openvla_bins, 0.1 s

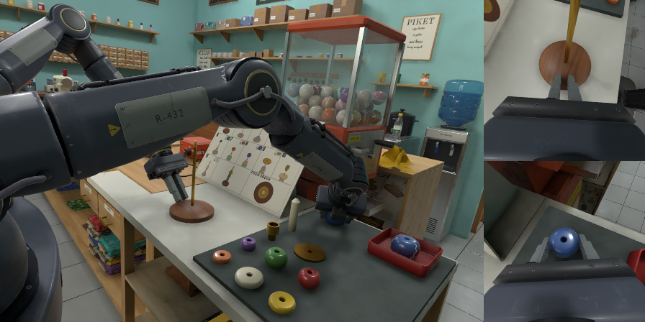R 250 148 794, 14 52 84, 95 16 -26, 56. L -170 98 824, 46 87 -17, -59 16 -79, 13. Base. Camera 355, 9 -96 -26

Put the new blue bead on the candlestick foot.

126 118 126 128 126 128 117 128 128 128 128 128 128 29 128 128 128
